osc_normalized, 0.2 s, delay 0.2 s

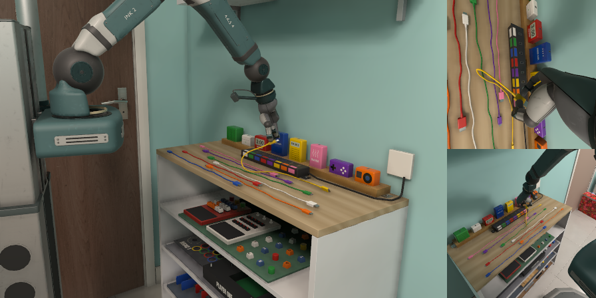R 612 62 104, 1 -47 -88, 60 71 -37, 4, tips 18 33 106, 18 60 108, 6 44 64. Base. Camera 89 -1000 376, 31 92 -24, 95 -32 1

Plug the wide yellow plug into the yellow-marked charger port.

[0.072, -0.066, -0.027, 0.077, -0.064, -0.193, 1.00, 0.000, 0.000, 0.000, 0.000, 0.000, 0.000, 0.000, 0.000, 0.000, 0.000, 0.000, 0.000]
